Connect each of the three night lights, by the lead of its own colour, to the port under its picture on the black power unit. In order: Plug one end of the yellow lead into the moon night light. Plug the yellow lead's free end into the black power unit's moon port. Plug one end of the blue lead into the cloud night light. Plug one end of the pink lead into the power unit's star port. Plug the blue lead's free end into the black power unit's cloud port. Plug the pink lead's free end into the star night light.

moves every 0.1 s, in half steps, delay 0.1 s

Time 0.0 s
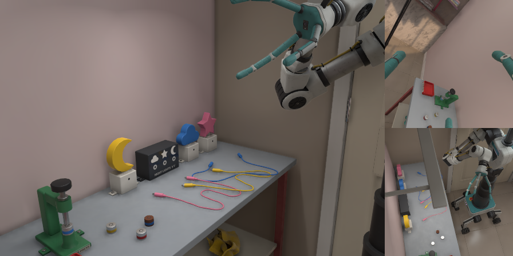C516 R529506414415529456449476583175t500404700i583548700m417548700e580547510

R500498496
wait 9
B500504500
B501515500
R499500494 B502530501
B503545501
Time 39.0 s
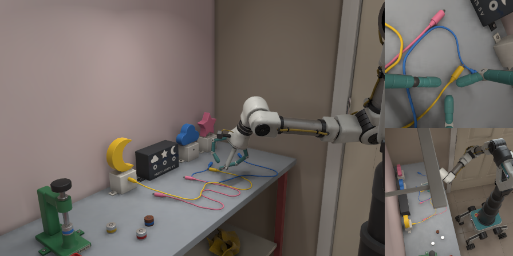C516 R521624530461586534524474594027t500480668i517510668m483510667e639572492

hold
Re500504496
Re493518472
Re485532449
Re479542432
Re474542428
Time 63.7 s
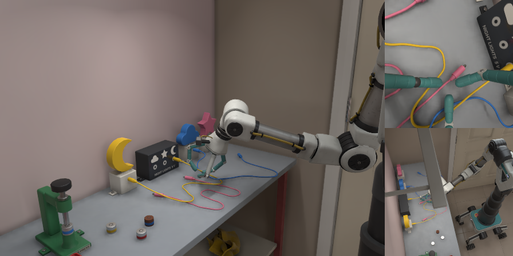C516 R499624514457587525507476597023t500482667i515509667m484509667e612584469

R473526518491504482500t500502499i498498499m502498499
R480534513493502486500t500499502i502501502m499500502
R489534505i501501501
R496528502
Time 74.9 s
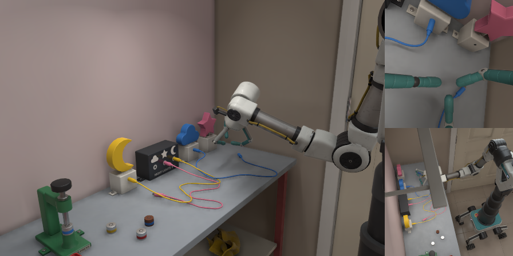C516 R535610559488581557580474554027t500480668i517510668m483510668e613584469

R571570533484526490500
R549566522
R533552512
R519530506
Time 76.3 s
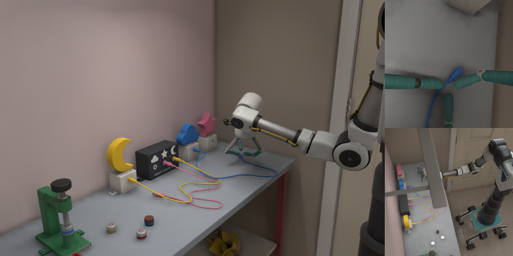C516 R547626567498586551585474546021t500483666i514508666m486508666e615583471

R504534516
R503522505
hold
hold
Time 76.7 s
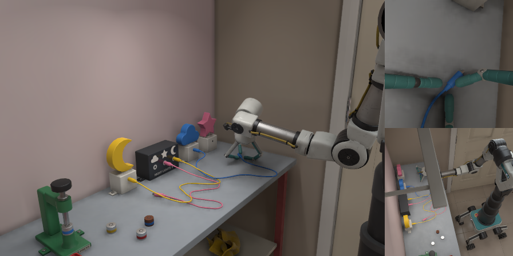C516 R547631570498586551584474547023t500482667i516509667m486510666e615583472

Rt500502501i498499500m501498501
Rt500504501i496498500m503497501
Rt500504501i499500500
Rt500504500m503497501
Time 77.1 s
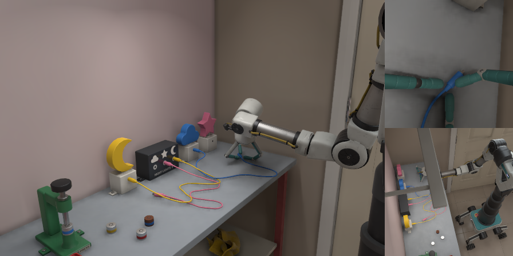C516 R547631570498586551584474547018t500486667i515509667m488508667e615583472

Rt500505500i500500501m503497501
Rt500505500m503497501
Rt500505501i500500501m503497501
Rt500499500m500499501
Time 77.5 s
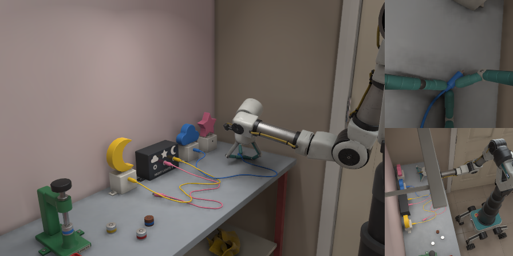C516 R548631570498586551584474547012t500491668i515509667m492506667e615583472

R501504497t500503498i497498499m502497498
Rt500505497i494496498m505496497
hold
hold
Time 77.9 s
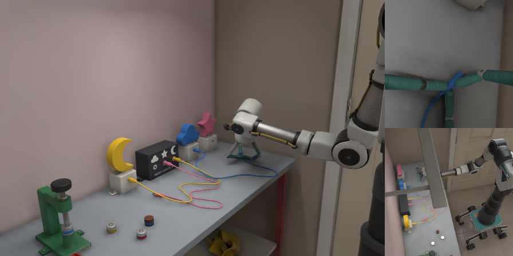C516 R548631570498586551584474547009t500492667i513508665m493506667e615583472

hold
R501490497
R501472497e505496509
R500444496e501494515
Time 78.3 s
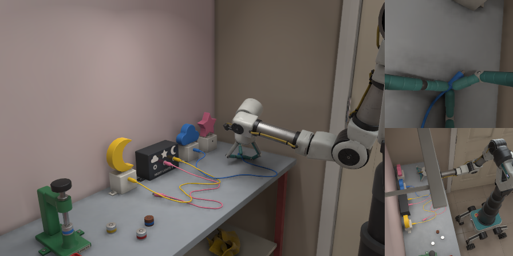C516 R548630570498586551584474547006t500493667i511506665m493506668e615583472

R496416493501498502500t500504498m505495497
R482396482504490503500
R462390470506482504500i499499500
R437408451508474503500e488496504
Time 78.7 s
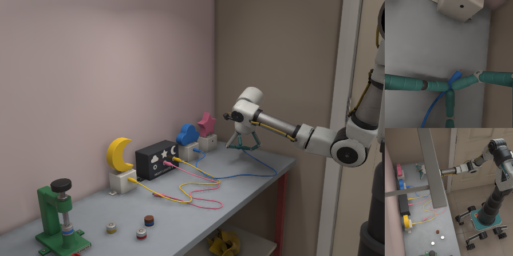C516 R545616569494585552583474550006t500493667i510506665m493506668e614582474

R414434434511468503500e486500494
R400464423511466503500e488504486
R393482418513464504500e489506479
R392494416512462505500e492506480
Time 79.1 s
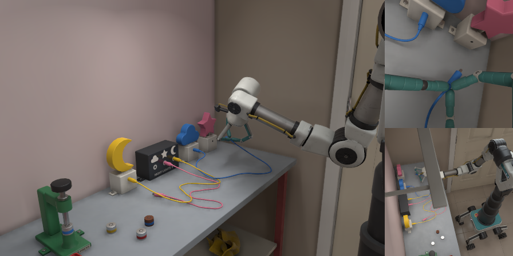C516 R529607558483582555573472563005t500493667i510505665m493506668e612583472

R390498417513460507500e493506481
R391500419513460507500e492506484
R390500417513460507500e488504486
R390500417513462507500e481500489
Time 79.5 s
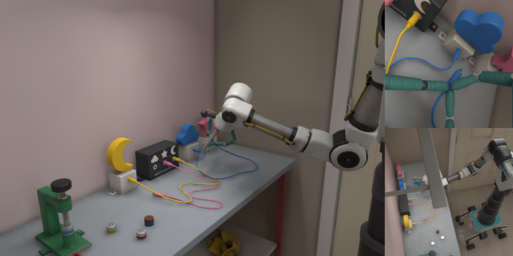C516 R510607545468577556558469576005t500494667i510505665m493506668e610584469

R390498417512464505500e475498490
R389502420512466505500e468496490
R389508420509470504500e461496489
R390524421506480504500e449494479
